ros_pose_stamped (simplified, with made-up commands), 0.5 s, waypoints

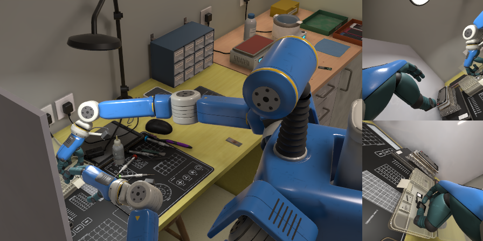R 753 -107 773, 1 3 -100, 51 86 3, 8, tips 17 30 106, 18 62 108, 6 45 65. L 571 121 960, 68 -9 -73, -72 10 -69, 63, tips 15 -8 124, 21 -86 126, 5 -85 125. Base. Camera 29 911 1848, 25 -77 -59, -95 -31 0
right_pose: {position: {x: 0.7527, y: -0.1074, z: 0.7728}, orientation: {x: 0.262, y: 0.965, z: 0.017, w: 0.003}}
right_gripper: {position: 0.0080}
right_thumb: {thumb_x: 0.0171, thumb_y: 0.0302, thumb_z: 0.1063}
right_index: {index_x: 0.0180, index_y: 0.0617, index_z: 0.1079}
right_middle: {middle_x: 0.0062, middle_y: 0.0447, middle_z: 0.0645}
left_pose: {position: {x: 0.5709, y: 0.1209, z: 0.9602}, orientation: {x: -0.610, y: 0.701, z: -0.277, w: 0.245}}
left_gripper: {position: 0.0625}
left_thumb: {thumb_x: 0.0153, thumb_y: -0.0079, thumb_z: 0.1244}
left_index: {index_x: 0.0207, index_y: -0.0858, index_z: 0.1255}
left_middle: {middle_x: 0.0045, middle_y: -0.0850, middle_z: 0.1251}
base: {forward: 0.0000, left: 0.0000, turn_left: 0.000}

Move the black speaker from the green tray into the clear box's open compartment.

right_pose: {position: {x: 0.7526, y: -0.1079, z: 0.7712}, orientation: {x: 0.263, y: 0.965, z: 0.016, w: 0.003}}
right_gripper: {position: 0.0176}
right_thumb: {thumb_x: 0.0172, thumb_y: 0.0234, thumb_z: 0.1067}
right_index: {index_x: 0.0170, index_y: 0.0690, index_z: 0.1079}
right_middle: {middle_x: 0.0062, middle_y: 0.0436, middle_z: 0.0725}
left_pose: {position: {x: 0.5714, y: 0.1210, z: 0.9599}, orientation: {x: -0.610, y: 0.701, z: -0.277, w: 0.245}}
left_gripper: {position: 0.0627}
left_thumb: {thumb_x: 0.0152, thumb_y: -0.0082, thumb_z: 0.1244}
left_index: {index_x: 0.0206, index_y: -0.0857, index_z: 0.1255}
base: {forward: 0.0000, left: 0.0002, turn_left: 0.000}
